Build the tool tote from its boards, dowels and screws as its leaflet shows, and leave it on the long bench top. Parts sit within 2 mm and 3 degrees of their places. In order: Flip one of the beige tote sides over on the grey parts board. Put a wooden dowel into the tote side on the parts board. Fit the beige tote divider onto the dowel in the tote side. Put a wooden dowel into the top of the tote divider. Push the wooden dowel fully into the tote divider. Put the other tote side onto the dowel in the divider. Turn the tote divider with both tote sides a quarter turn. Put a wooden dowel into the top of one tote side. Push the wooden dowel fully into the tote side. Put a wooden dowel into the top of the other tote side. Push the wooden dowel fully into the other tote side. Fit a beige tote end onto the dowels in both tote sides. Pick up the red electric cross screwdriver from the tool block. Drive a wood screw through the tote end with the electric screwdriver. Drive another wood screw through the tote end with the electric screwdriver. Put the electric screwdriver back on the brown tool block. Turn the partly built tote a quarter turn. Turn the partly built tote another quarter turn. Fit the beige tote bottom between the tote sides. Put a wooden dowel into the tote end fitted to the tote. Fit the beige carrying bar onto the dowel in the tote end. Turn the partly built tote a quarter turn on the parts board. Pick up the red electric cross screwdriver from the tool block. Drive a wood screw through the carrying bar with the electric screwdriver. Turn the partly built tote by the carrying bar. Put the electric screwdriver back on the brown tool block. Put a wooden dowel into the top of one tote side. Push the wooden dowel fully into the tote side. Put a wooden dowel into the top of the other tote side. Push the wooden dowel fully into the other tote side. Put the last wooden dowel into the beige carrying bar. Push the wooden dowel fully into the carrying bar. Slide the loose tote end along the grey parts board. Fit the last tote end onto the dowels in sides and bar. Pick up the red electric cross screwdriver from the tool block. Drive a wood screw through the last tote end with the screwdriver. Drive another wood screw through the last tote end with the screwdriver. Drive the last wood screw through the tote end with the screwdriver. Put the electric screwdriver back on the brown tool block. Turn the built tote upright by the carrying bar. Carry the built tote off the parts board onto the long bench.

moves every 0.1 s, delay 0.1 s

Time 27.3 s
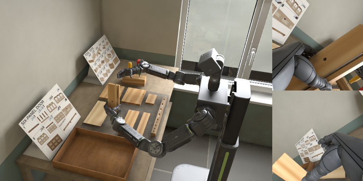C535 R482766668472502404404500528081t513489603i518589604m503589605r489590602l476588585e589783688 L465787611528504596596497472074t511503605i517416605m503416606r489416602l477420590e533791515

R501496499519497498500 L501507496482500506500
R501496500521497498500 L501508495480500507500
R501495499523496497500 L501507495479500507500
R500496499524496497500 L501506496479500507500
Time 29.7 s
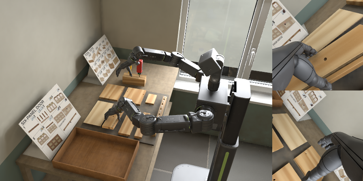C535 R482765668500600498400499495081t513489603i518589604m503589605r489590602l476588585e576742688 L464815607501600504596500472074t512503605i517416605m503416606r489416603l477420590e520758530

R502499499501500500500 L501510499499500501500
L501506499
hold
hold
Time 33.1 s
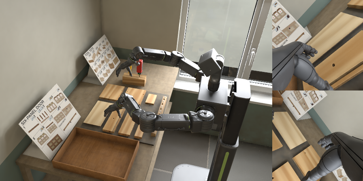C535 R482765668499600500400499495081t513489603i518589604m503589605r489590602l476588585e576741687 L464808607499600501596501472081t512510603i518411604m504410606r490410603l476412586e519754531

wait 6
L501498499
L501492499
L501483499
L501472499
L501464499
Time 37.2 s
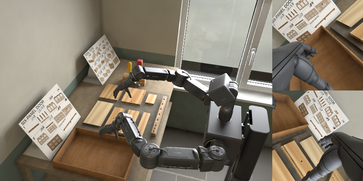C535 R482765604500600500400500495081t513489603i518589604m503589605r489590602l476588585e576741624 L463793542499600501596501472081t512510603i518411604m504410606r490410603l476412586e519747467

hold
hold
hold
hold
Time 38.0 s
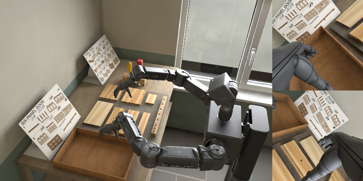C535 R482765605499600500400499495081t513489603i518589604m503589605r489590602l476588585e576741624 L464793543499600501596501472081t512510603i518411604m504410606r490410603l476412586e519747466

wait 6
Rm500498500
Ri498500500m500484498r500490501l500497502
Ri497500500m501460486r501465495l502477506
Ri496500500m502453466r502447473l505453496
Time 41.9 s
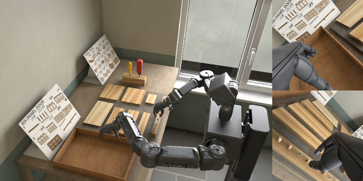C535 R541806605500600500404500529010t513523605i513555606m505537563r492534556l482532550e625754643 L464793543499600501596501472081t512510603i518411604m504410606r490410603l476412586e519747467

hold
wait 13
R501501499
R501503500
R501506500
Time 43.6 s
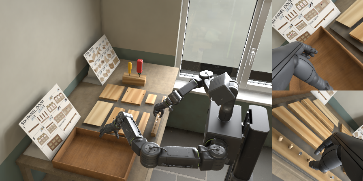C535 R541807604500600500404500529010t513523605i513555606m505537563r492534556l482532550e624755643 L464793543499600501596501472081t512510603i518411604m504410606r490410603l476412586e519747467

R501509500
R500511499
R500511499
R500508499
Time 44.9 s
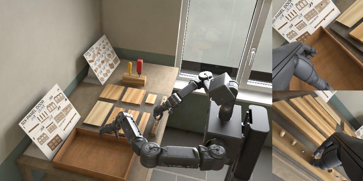C535 R541812605500600500404500529002t512529605i513550606m505536563r492534556l482532550e624757643 L464793543499600501596501472081t512510603i518411604m504410606r490410603l476412586e519747467

Rt500503499i500497499
Rt501507497i501492497m500500498r500500498l500500499
Rt501509496i501491496m500500497l500500498
Rt501510497i501490497r500500497
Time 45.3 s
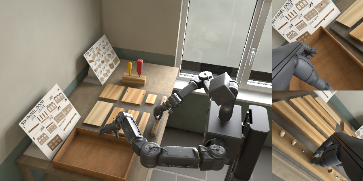C535 R541812605500600500404500529000t512531605i513548606m505536562r492534556l482532550e624757643 L464793543499600501596501472081t512510603i518411604m504410606r490410603l476412586e519747467

Rt501510497m500500497l501500498
Rr500500498l501500498
Rm500500497r500500498
Ri502491497r500500498l500500498
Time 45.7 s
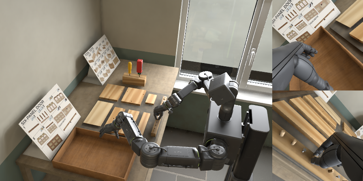C535 R541812605500600500404500529000t512532605i513548606m505537559r492534553l483533548e624757643 L464793543499600501596501472081t512510603i518411604m504410606r490410603l476412586e519747467

hold
Rm500500498r500500498l500501498
hold
hold
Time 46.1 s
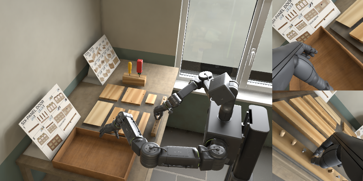C535 R541812605500600500404500529000t512532605i514547606m505537557r492533551l482533546e624757643 L464793543499600501596501472081t512510603i518411604m504410606r490410603l476412586e519747467

Rt502510497m500501499r500501499l500501499
R501497499
R501493499
R501485499
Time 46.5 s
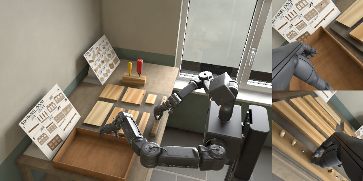C535 R541812605500600500404500529000t512532605i514547606m505537555r492534549l482534544e624757643 L464793543499600501596501472081t512510603i518411604m504410606r490410603l476412586e519747467

R500476499r500501499
R497466499
R492458499e492487501
R485453500500499500500
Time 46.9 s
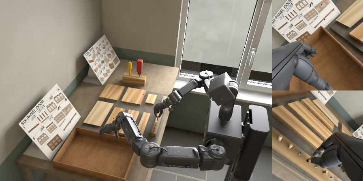C535 R541807605500600500404500529000t513532605i514548606m505538555r492535548l482534544e624755643 L464793543499600501596501472081t512510603i518411604m504410606r490410603l476412586e519747467

R476451501
R464456502
R454467503
R444480503e451489490 Le501501501
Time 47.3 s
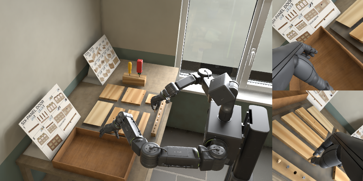C535 R535791605500600500404500528000t513532605i514548606m505538555r492535548l482534544e618750643 L464793543499600501596501472081t512510603i518411604m504410606r490410603l476412586e519747467

R438490504e448488486
R434496504
R432499505
R431500505
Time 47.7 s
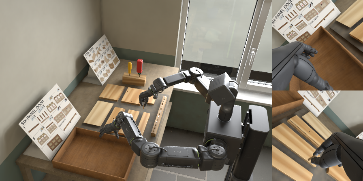C535 R515784607501600500404501528000t513532605i514548606m505538555r492535548l482534544e601747639 L464793543499600501596501472081t512510603i518411604m504410606r490410603l476412586e519747467

R431500505
R433502505
R435505505
R441514504
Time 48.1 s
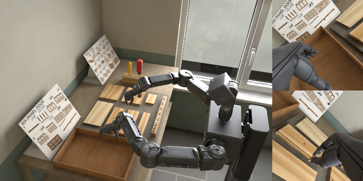C535 R489784609501600500404501528000t513532605i514548606m505538555r492535548l482534544e582746629 L464793543499600501596501472081t512510603i518411604m504410606r490410603l476412586e519747467

R448526504
R459539503
R470548502
R481549502t503509497i501490496
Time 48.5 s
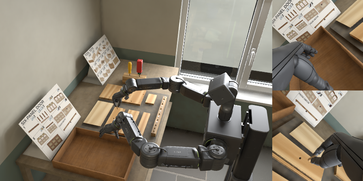C535 R470791611501600499404501528000t513532605i514548606m505538555r492535548l482534544e567750615 L464793543499600501596501472081t512510603i518411604m504410606r490410603l476412586e519747466

R489544501
R495534501
R499523501
R501513500
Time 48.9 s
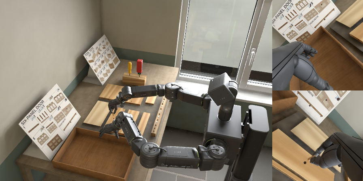C535 R464805612500600500404501528000t514531605i514547606m505538555r492535548l482534544e562757608 L464793543499600501596501472081t512510603i518411604m504410606r490410603l476412586e519747466

hold
hold
hold
Rt500510497i501491497
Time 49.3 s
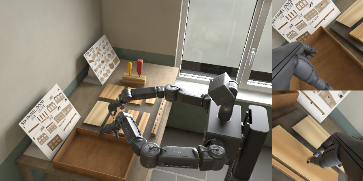C535 R463810612500600500404500528000t514531605i514547606m505538555r492535548l482534544e561759607 L464793543499600501596501472081t512510603i518411604m504410606r490410603l476412586e519747466

hold
hold
hold
R503499500
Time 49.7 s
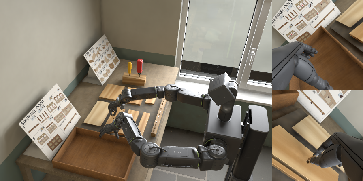C535 R463810612500600500404500528000t514532605i513547606m505538555r492535548l482534544e561759607 L464793543499600501596501472081t512510603i518411604m504410606r490410603l476412586e519747466

hold
hold
hold
hold
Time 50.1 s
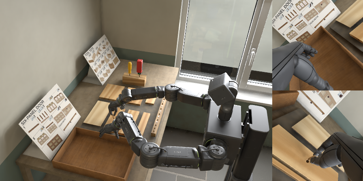C535 R464810612500600500404500528000t514532605i513547606m505538555r492535548l482534544e562759607 L464793543499600501596501472081t512510603i518411604m504410606r490410603l476412586e519747466

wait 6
Rt500509497
hold
hold
hold
hold
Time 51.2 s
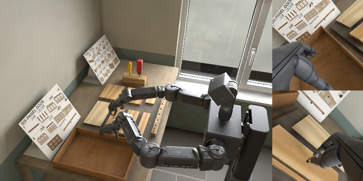C535 R464810612500600500404500528000t513532605i513547606m505538555r492535548l482534544e562759607 L464793543499600501596501472081t512510603i518411604m504410606r490410603l476412586e519747466

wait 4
R502500500
R503502500500500501500
R503504500500500502500
R503505500501500503500
R503505501
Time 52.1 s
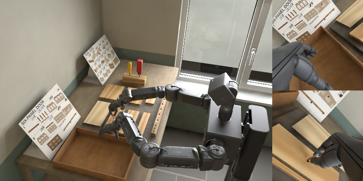C535 R464810612499600500404499528000t513532605i513547606m505538555r492535548l482534544e562759608 L464793543499600501596501472081t512510603i518411604m504410606r490410603l476412586e519747466

R503505500500500502500
R502503500500500501500
R502502500t499509497
hold
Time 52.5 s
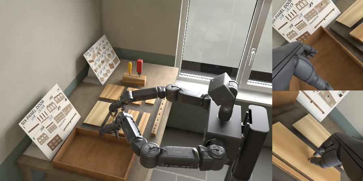C535 R464813613497600501404497528000t513532605i513547606m505538555r492535548l482534544e563760609 L464793543499600501596501472081t512510603i518411604m504410606r490410603l476412586e519747466

hold
hold
Rt501507498i501493497r499500501
Rt502506499i501494498m500499501l500500501
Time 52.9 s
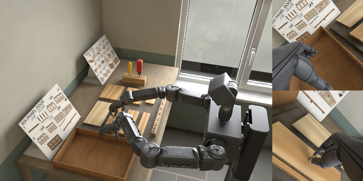C535 R464813613497600501404497528000t510532605i513547606m505538555r492535548l482534544e563760609 L464793543499600501596501472081t512510603i518411604m504410606r490410603l476412586e519747466

Rm500499502r500500502
R501500498t502504499l500499502
hold
R502501499
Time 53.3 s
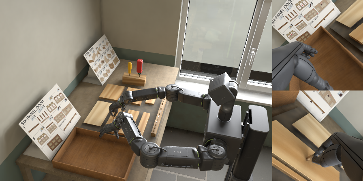C535 R464813613497600501404497528000t511535604i514544605m505537556r492535550l482534546e563760609 L464793543499600501596501472081t512510603i518411604m504410606r490410603l476412586e519747466

hold
R502500499t502502499i501498499m500500501r500500501
Rt502496500i500504500m500500502r500500502l501500501
Rt501489501i499511501m500501503l501499502
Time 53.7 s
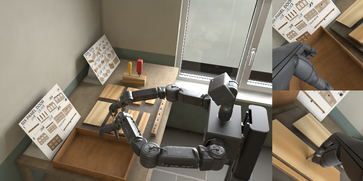C535 R464813613497600501404497528000t512535604i514544605m505537557r492535551l482533546e563761609 L464793543499600501596501472081t512510603i518411604m504410606r490410603l476412586e519747466

Rt501487501i498513501m500501503r500500502l501499503
Rt500489500m500500502l500499502
Rt500495500m500500502r500500502
Rl500500501
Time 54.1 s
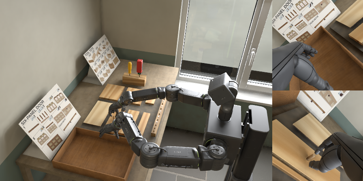C535 R464813612497600501404497528012t513522605i513557605m505537560r492535553l482532549e563761609 L464793543499600501596501472081t512510603i518411604m504410606r490410603l476412586e519747466

Rm500500501
Rr500499501
Rm500499501
R502498500
R502496500
R502492499
R504489498
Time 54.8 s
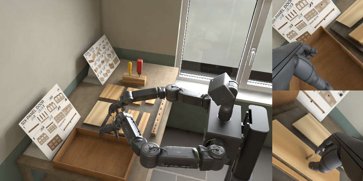C535 R464813613497600501404497528013t513521605i513557606m505536562r492534555l482532550e563761609 L464793543499600501596501472081t512510603i518411604m504410606r490410603l476412586e519747466

R506488497500500499500
R509490496500500498500
R511493496
R511497497499501498500
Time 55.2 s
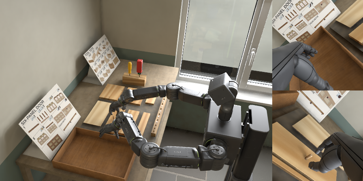C535 R465810612498600501404497528013t513521605i513557606m505536562r492534555l482532550e564759611 L464793543499600501596501472081t512510603i518411604m504410606r490410603l476412586e519747466

R508499497
R505500498
R503499498500500499500
hold
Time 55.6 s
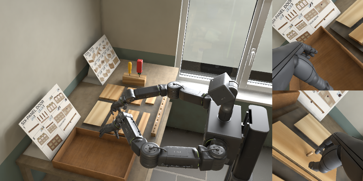C535 R468809611499600500404499529013t513521605i513557606m505536562r492534555l482532550e566758613 L464793543499600501596501472081t512510603i518411604m504410606r490410603l476412586e519747466

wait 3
R501500499
hold
R501502499
R502503500
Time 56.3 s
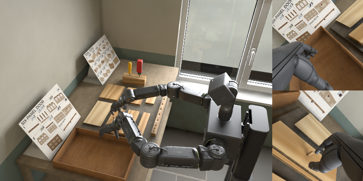C535 R468809611500600500404500529013t513521605i513557606m505536562r492534555l482532550e566758613 L464793543499600501596501472081t512510603i518411604m504410606r490410603l476412586e519747466

R502504500
R502505500
R501506499
R501506499
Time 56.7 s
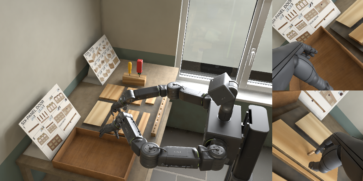C535 R468811611500600500404500529013t513521605i513557606m505536562r492534555l482532550e566759613 L464793543499600501596501472081t512510603i518411604m504410606r490410603l476412586e519747466

R501506499
R501506499
R501506499
R501506499
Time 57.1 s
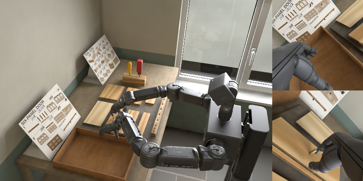C535 R468813611500600500404500529013t513521605i512558606m505536562r492534555l482532550e566760612 L464793543499600501596501472081t512510603i518411604m504410606r490410603l476412586e519747466

R502506499500499500500
R502506499
R502506499
R501505499
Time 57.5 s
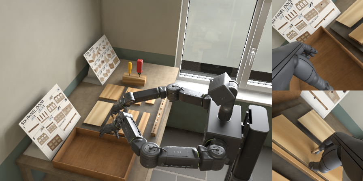C535 R468816611500600500404500528013t513521605i512558606m505536562r492534555l482532550e565761612 L464793543499600501596501472081t512510603i518411604m504410606r490410603l476412586e519747466

R501506499
hold
R501507499
hold
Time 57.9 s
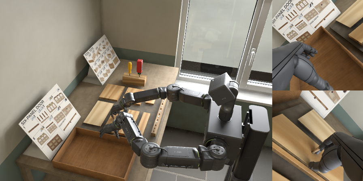C535 R468816611499600500404499528013t513521605i512557605m505536562r492534555l482532550e565762611 L464792543499600501596501472081t512510603i518411604m504410606r490410603l476412586e519747467

hold
R502506499
Rt500500499i501502500
R502503499
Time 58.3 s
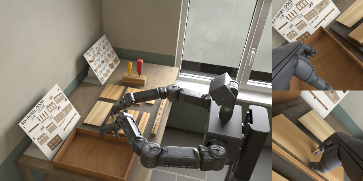C535 R468816611499600500404499528013t513521605i512557605m505536562r492534555l482532550e565762611 L464792543499600501596501472081t512510603i518411604m504410606r490410603l476412586e519747467

R502499499i501502501
R502491499i500503501
R501483499t500504499i500499500m500500499l500501500
R501479499t500508499i500494499m500500497r500500498l500501498
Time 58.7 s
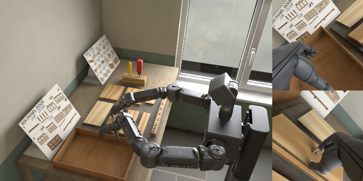C535 R468816611500600500404500528014t513521604i513558605m505536562r492534555l482532550e565761612 L464793543499600501596501472081t512510603i518411604m504410606r490410603l476412586e519747467

R502480499
R502487499t500497501i500501500m500500501r500500501l500500501
Rm500500502
Rt500494501
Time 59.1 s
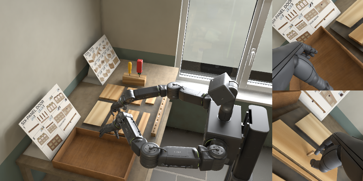C535 R468810611500600500404500528006t513527603i513554605m505536560r492534554l482533548e566758613 L464792543499600501596501472081t512510603i518411604m504410606r490410603l476412586e519747466

R502499499m500500501
hold
hold
hold
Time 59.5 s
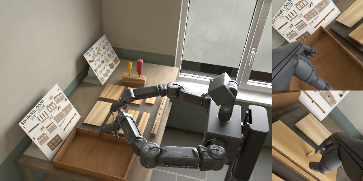C535 R468810611500600500404500528013t513521604i513557605m505536562r492534555l482533550e566758613 L464793543499600501596501472081t512510603i518411604m504410606r490410603l476412586e519747466

R501499500
hold
hold
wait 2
L501499494
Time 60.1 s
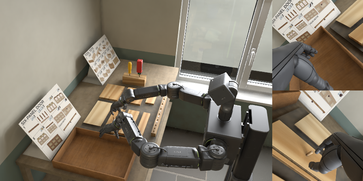C535 R468810611500600500404500528013t513521604i513557605m505536562r492534556l482533550e566758613 L464793543499600501596501472081t512510603i518411604m504410606r490410603l476412586e519747466

L501499486
L500499473
L500500462
L499500452
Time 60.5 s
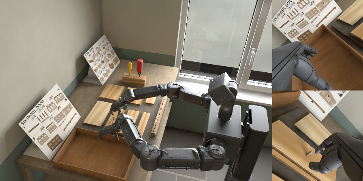C535 R468810611500600500404500528013t513521604i513557605m505536562r492534555l482533550e566758613 L464793540499600501596501472081t512510603i518411604m504410606r490410603l476412586e519747463

L499500447e507501456
L499499444e510500454
L499499444e512499456
L499499447e513501460
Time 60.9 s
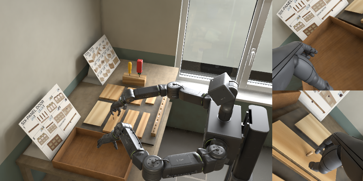C535 R468809611500600500404500528013t513521604i513557605m505536562r492534555l482533550e566758613 L463793520499600501596501472081t512510603i518411604m504410606r490410603l476412586e521748447

L499500452e514501464
L500499463
L501499473
L501499486
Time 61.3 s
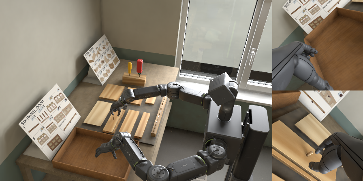C535 R468809611500600500404500528013t513521604i513557605m505536562r492534555l482533550e566758613 L462793504499600501596501472081t512510603i518411604m504410606r490410603l476412586e525748434

hold
hold
L501499500
hold
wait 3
